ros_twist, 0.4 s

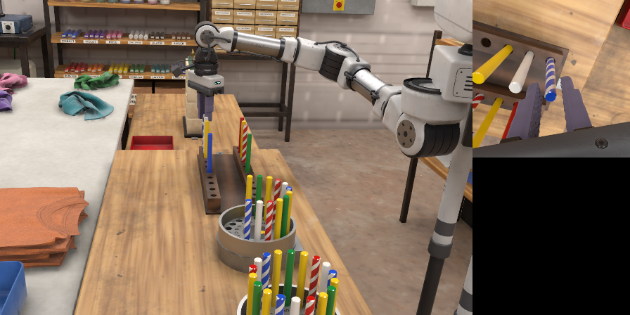R 793 -216 134, 0 -1 -100, 75 -66 0, 22. Base. Camera 463 1104 555, 16 -91 -37, -98 -19 4

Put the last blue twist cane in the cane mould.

twist: {linear: {x: 0.000, y: 0.000, z: 0.000}, angular: {x: 0.00, y: 0.00, z: 0.00}}
gripper: {position: 0.002}
cmd_vel: {linear: {x: 0.000, y: 0.000}, angular: {z: 0.000}}
